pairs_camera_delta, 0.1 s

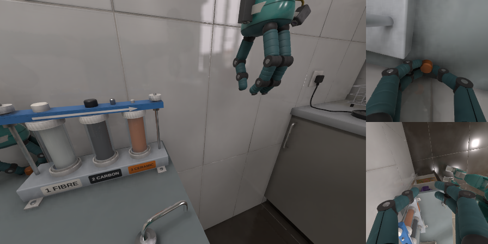R 139 -77 266, 1 92 39, 24 38 -89, 31, tips 0 -25 146, 12 23 147, -12 23 146. L -428 125 364, -4 83 56, -84 27 -47, 17, tips 0 18 145, 12 -18 147, -12 -16 146. Base. Camera 1076, 0 -92 -39

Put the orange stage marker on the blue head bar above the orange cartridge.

R: position x=+0 y=+0 z=+0 grip=+1 thumb thumb_x=+0 thumb_y=-1 thumb_z=+1 index index_x=+0 index_y=+0 index_z=+0 middle middle_x=+0 middle_y=+0 middle_z=+0 | L: position x=+0 y=-15 z=-7 grip=-15 thumb thumb_x=+0 thumb_y=-8 thumb_z=-3 index index_x=+0 index_y=+7 index_z=-3 middle middle_x=+0 middle_y=+5 middle_z=-2 | base forward=+0 left=+0 turn_left=+0.0
